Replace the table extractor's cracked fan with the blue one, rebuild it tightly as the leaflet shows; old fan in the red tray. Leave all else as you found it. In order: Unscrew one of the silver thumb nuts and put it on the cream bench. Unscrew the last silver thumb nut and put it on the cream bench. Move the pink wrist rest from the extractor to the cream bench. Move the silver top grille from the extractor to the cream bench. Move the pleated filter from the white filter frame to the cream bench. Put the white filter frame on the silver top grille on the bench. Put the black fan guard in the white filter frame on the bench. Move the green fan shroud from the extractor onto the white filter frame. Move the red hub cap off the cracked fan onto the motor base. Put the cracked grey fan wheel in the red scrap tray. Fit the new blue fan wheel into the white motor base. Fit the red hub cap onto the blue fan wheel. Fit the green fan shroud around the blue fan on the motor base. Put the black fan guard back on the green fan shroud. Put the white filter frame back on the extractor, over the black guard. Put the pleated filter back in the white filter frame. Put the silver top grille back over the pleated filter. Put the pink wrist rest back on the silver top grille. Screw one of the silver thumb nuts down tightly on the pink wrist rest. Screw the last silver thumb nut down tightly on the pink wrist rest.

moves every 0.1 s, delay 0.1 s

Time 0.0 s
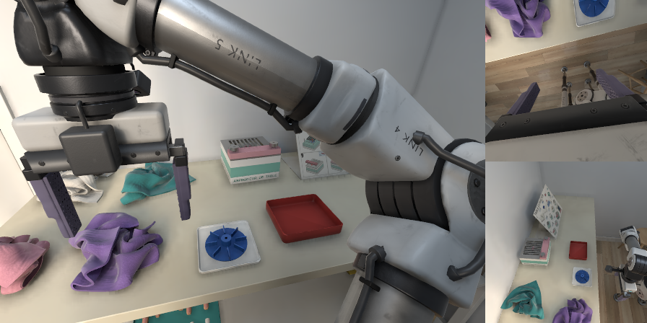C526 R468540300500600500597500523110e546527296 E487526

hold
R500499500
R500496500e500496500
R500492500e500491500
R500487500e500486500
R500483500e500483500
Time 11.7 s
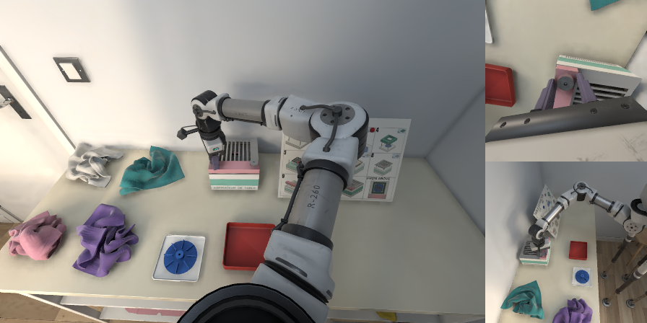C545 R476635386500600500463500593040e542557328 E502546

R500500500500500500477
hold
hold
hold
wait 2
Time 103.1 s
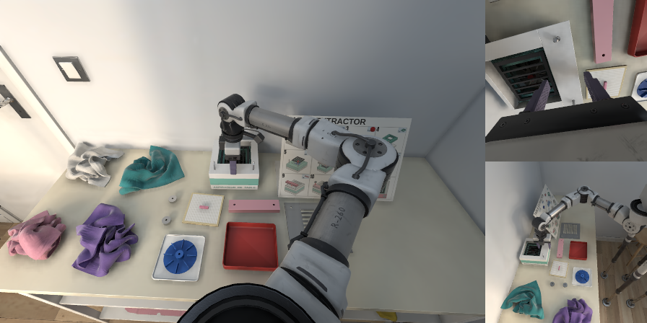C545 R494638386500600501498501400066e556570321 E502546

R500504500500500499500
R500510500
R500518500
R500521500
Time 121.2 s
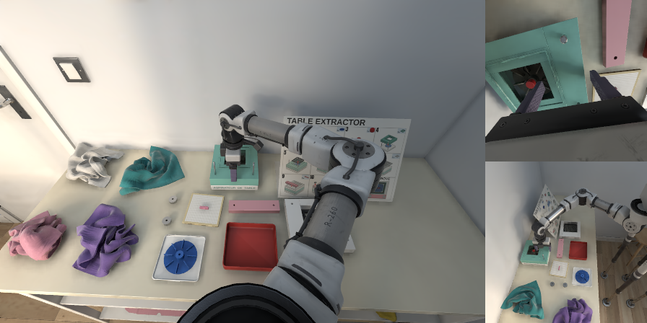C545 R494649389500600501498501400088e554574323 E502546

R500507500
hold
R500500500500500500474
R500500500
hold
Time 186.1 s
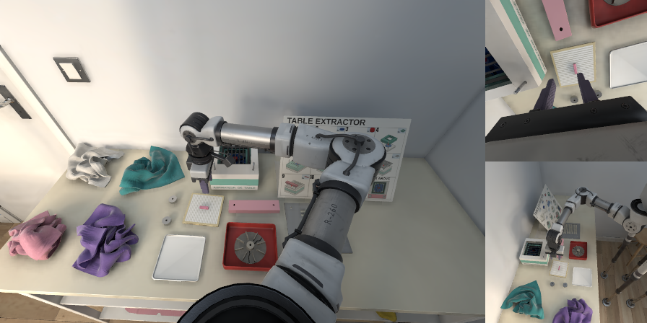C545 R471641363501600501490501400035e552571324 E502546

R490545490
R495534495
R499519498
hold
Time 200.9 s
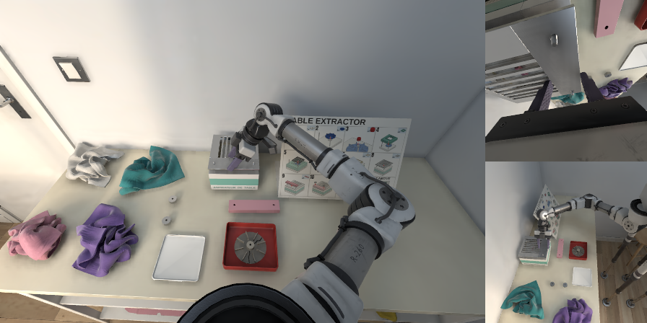C545 R490635387450587502498501400054e567591309 E502546

R502499500
R502499501
R501499501501500500500
R501499502
hold
R500499501
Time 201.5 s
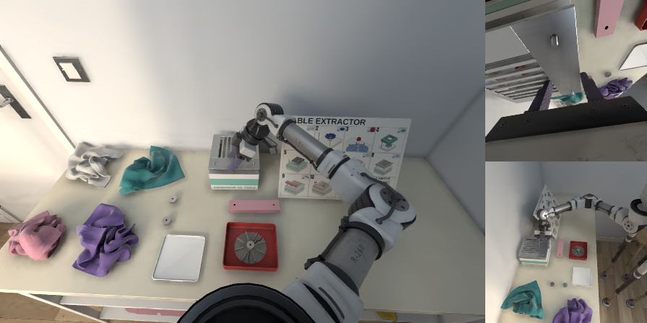C545 R491635387450586502498501400054e568591309 E502546

R500500500
R500501500
R501502500
R501502500
hold
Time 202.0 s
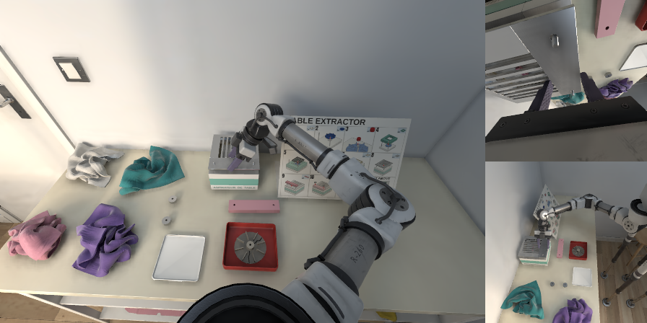C545 R491636387450586502498501400054e567591309 E502546

hold
hold
R500506500
R500512500
R500513500
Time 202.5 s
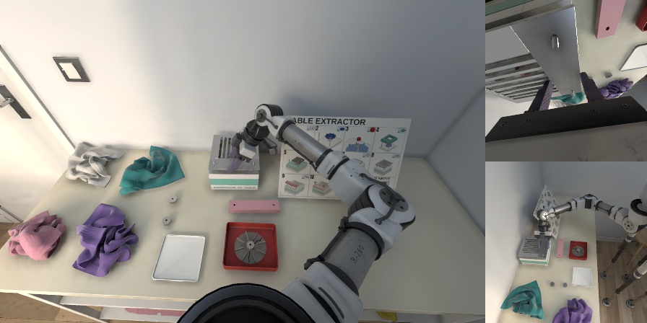C545 R491638387450586502498501400054e567593309 E502546

R500510500500500500514
R500505500
hold
hold
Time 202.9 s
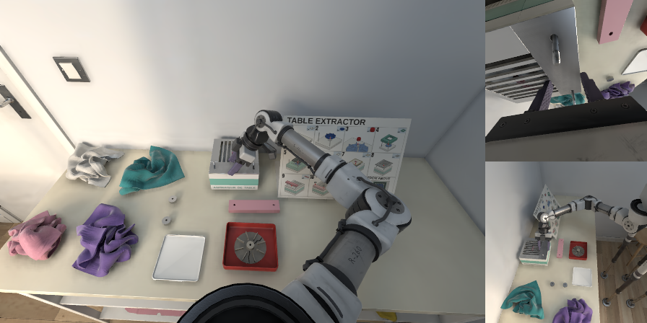C545 R491641387450586502498501400054e567594309 E502546

hold
hold
hold
hold
R500492500
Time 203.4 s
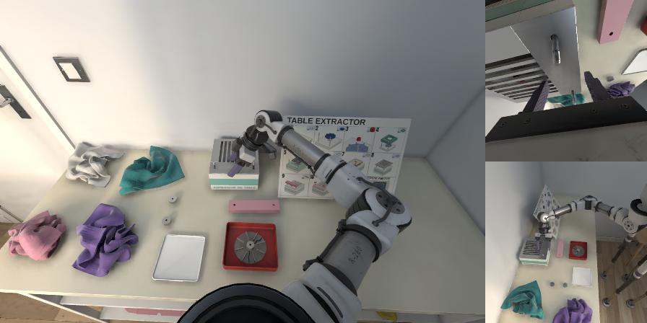C545 R491641387450586502498501400068e567594309 E502546

R501483499
R504478495500500497500
R509481489500500493490
R518489477500500489500
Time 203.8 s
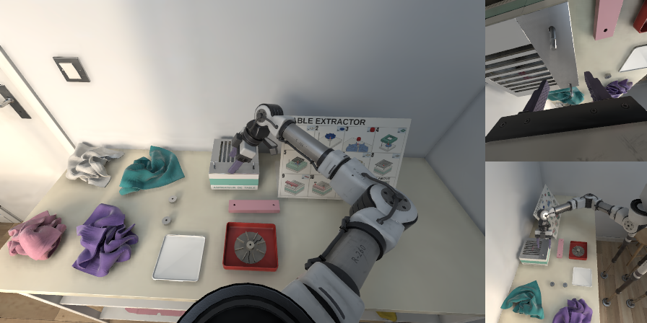C545 R492635386452588502498501400068e568591309 E502546

R525497466500500486500
R531506459499500484500
R532512458499500483500
R528519463499500484500
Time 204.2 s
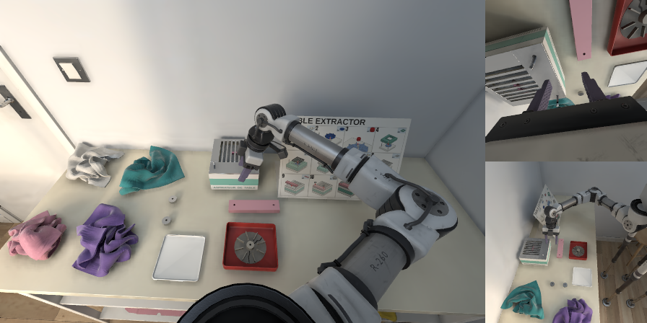C545 R502635372471596502498502400058e575582302 E502546

R522525471499500486500
R516537481499500485500
R512545488500500485500e495506507
R506542494500499488500
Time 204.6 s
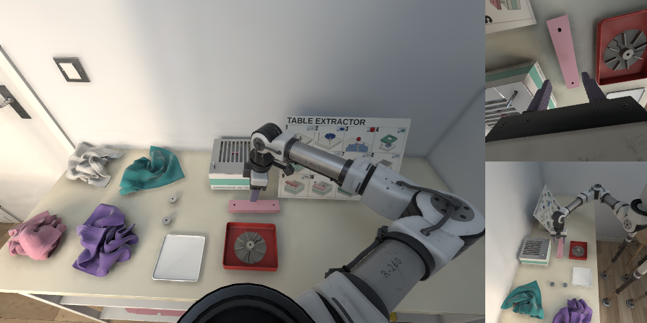C545 R511647361492600501498501400058e579578296 E502546

R503532497
R501518499500500497500
hold
hold
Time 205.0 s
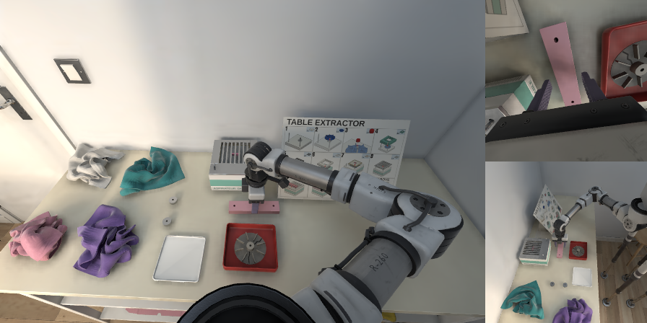C545 R512660360501600501499501400058e576583299 E502546

hold
R500504501
R500509501
R499517500
R499521500
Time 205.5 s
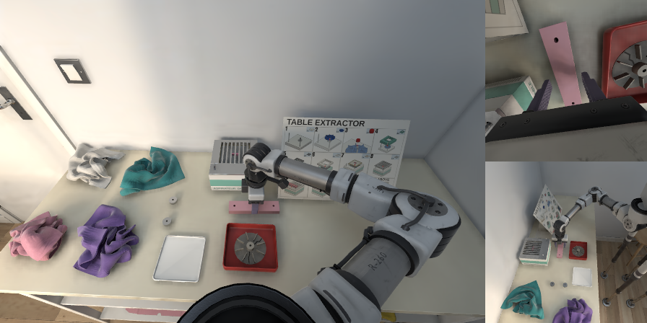C545 R512661360501600501499501400058e576584299 E502546

R500516500
hold
hold
R500500500500500500472
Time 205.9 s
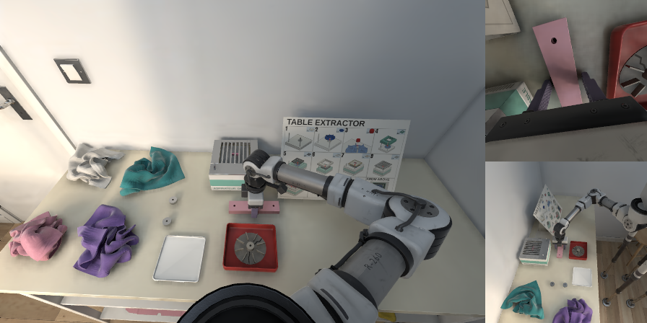C545 R512667360501600501499501400058e576587300 E502546

hold
hold
hold
hold
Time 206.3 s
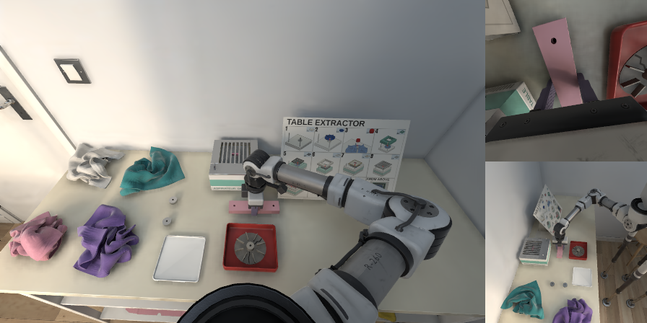C545 R512667360501600501499501400041e575587300 E502546

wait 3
R500494500
R499485500
R497471504
R494459509
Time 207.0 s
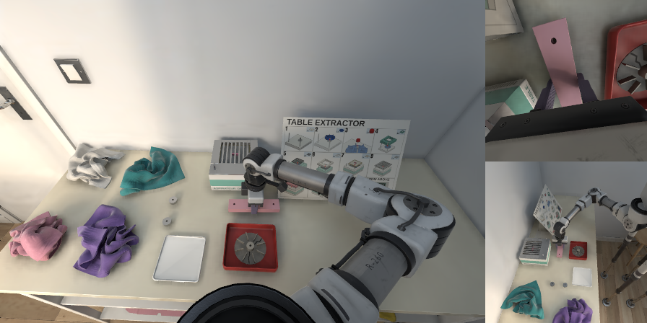C545 R512663360501600501499501400041e576585300 E502546

R490454516
R486454521
R482457526
R479459529
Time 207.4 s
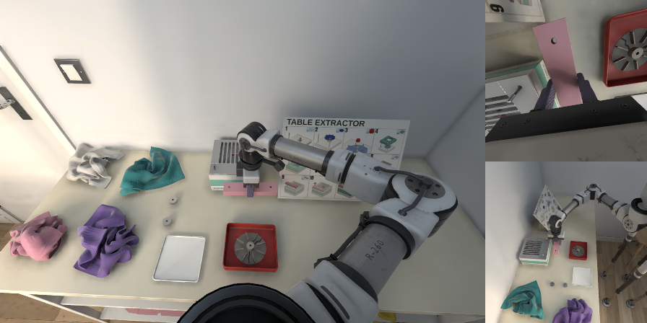C545 R507645367500600501499501400041e573577304 E502546

R478462531500501500500e475485527
R478466531e474488526
R480476529
R483487524500500500500
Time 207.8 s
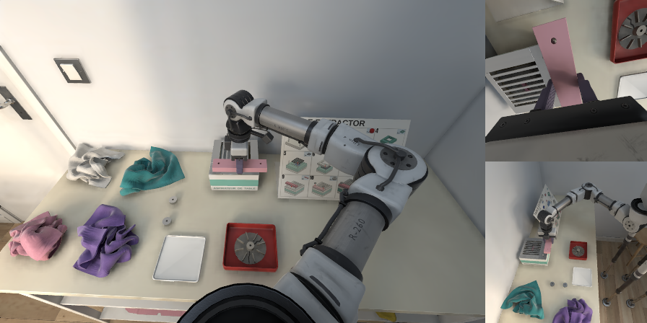C545 R498629380500600501498501400041e564570315 E502546

R489500516
R493508510
R497508504
hold
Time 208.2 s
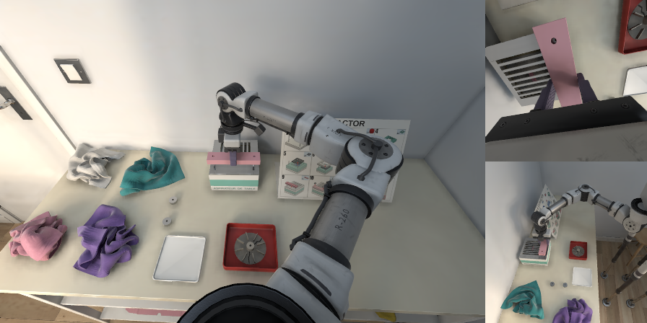C545 R494630386500600501498501400041e557570321 E502546

hold
hold
hold
R500505500
R501510500
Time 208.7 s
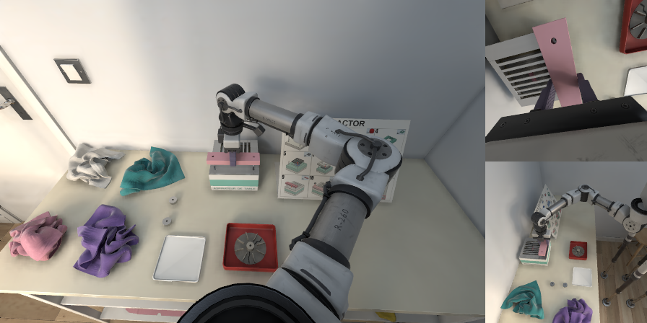C545 R494630386500600501498501400041e557570321 E502546

R500513500
R500513500
R500513500
R500512500
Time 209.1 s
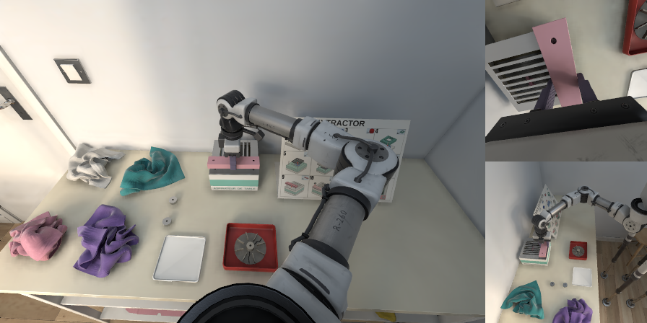C545 R494635386500600501498501400041e557572321 E502546

R500508500
hold
hold
hold
R500508500
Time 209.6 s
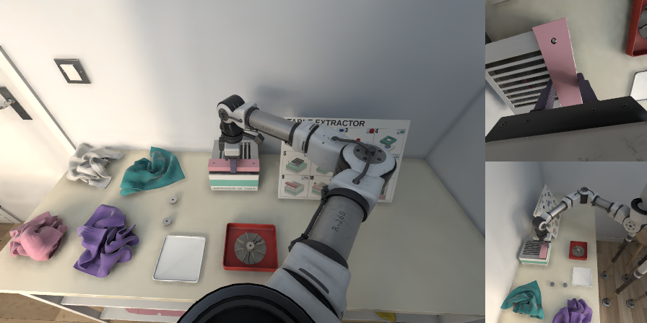C545 R494638386500600501498501400041e557574321 E502546

R500514500500500500513
R500513500
R500504500
hold
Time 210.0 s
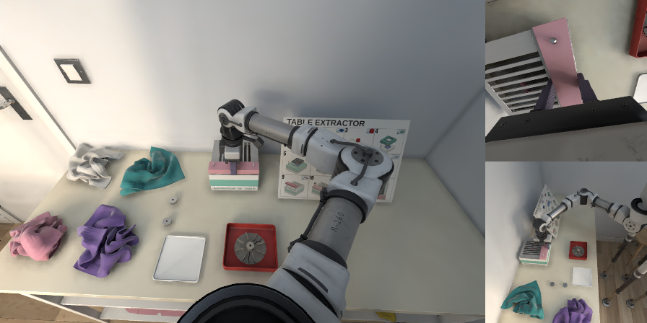C545 R494642386500600501498501400046e556576321 E502546

hold
hold
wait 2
R500494500
R500488500
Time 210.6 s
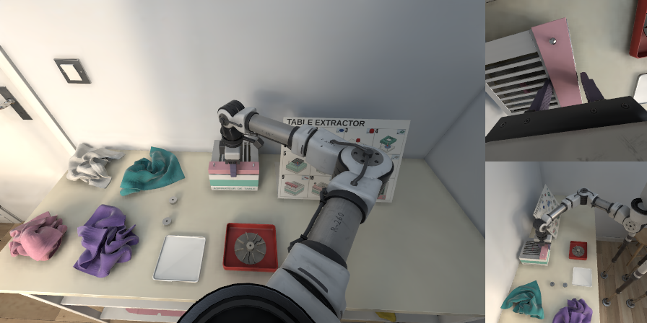C545 R494642386500600501498501400054e556576321 E502546

R500481500
R499478500500499500500
R494478496500496500500
R487480490499491500486
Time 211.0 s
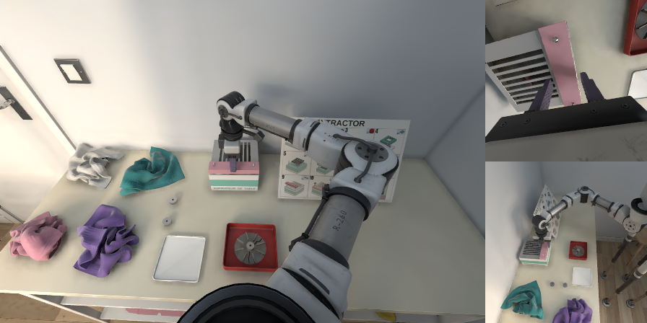C545 R493634386500600501499501400054e557572321 E502546

R474486482500485500500
R462493474500480500500
R455500468500478500500
R453506467499478500500
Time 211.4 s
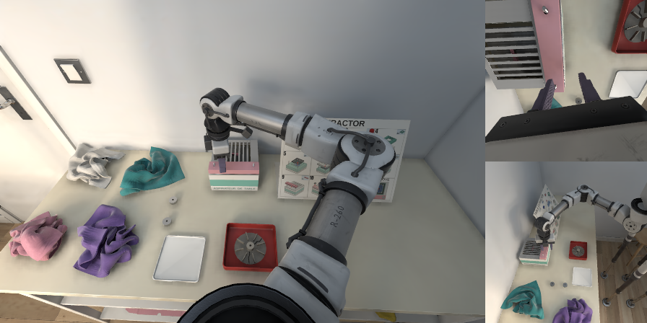C545 R481630377500600501521501402040e554569322 E502546

R454513467499478500500
R455518468500477500500
R456523469500477500500e475515515
R457526471500477501500
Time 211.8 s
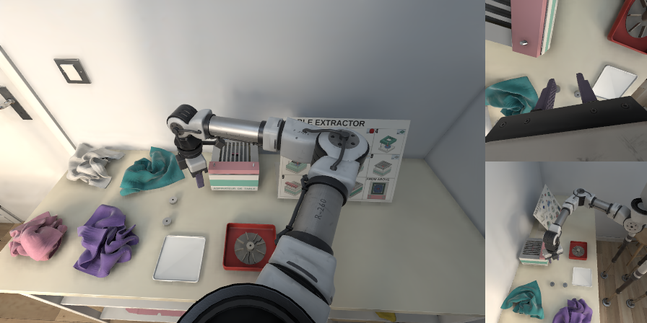C545 R462635364501600501551500414040e546571328 E502546

R459530472499477501500
R462533472499478500500
R463535473500478500500
R466535476500480501500
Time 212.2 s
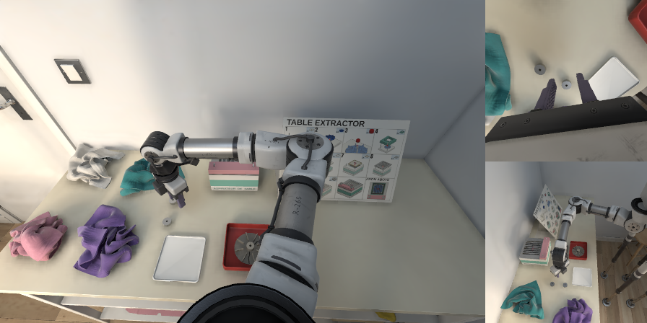C545 R446648353501600500575499434040e535578334 E502546

R474531482500487501500
R485523489
R493512495
R498504499
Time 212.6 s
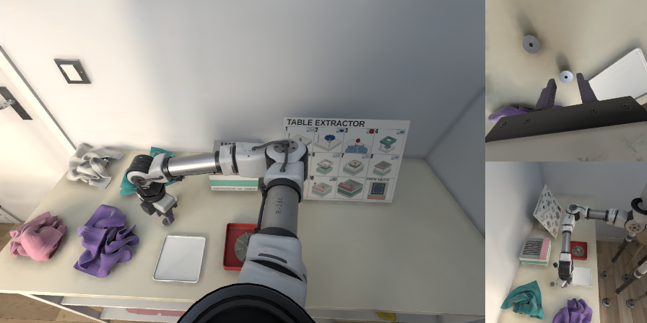C545 R437660346500600500585500447040e525584337 E502546

hold
hold
R500505500
R500510500
R500516500
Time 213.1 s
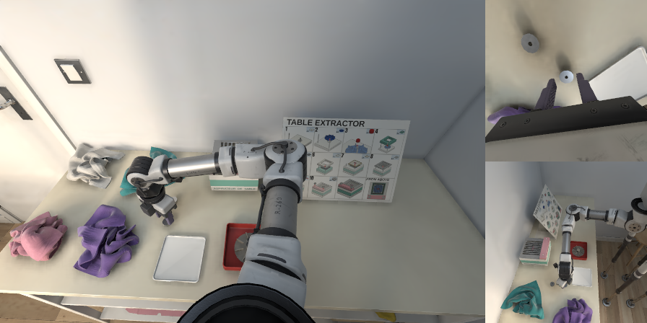C545 R436661347500600500585500447040e524586337 E502546

R500517500
R500512499
hold
hold
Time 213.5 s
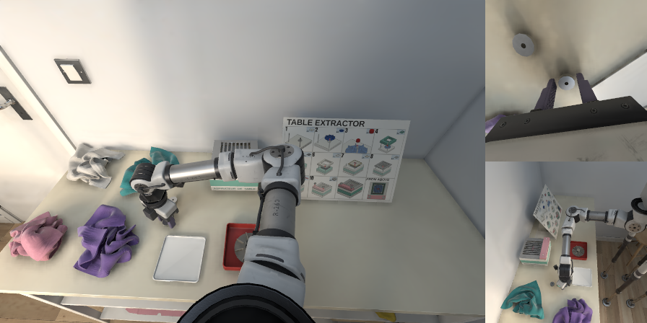C545 R436667346500600500585500447040e524588336 E502546

R500500500500500500477
hold
hold
hold
hold
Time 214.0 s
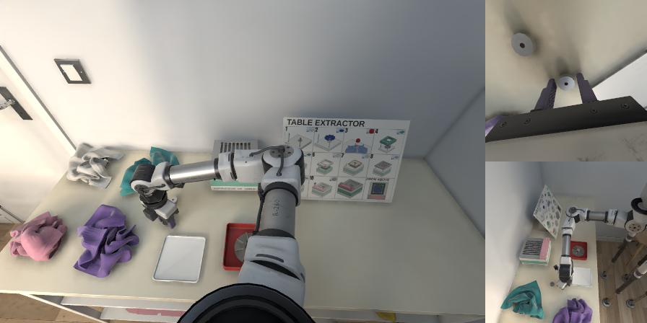C545 R436667346500600500585500447033e524588336 E502546

hold
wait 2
R500494500
R501487501
R508478505500499500500
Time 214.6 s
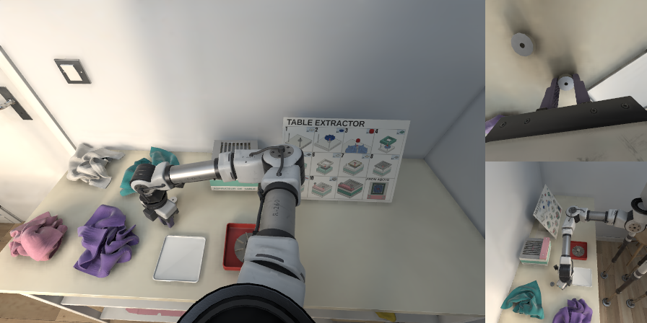C545 R436666346500600500585500447027e524588336 E502546

R517472510500498500500e519487496
R530469516500496500500
R539469521500495500500
R545472524500495500500
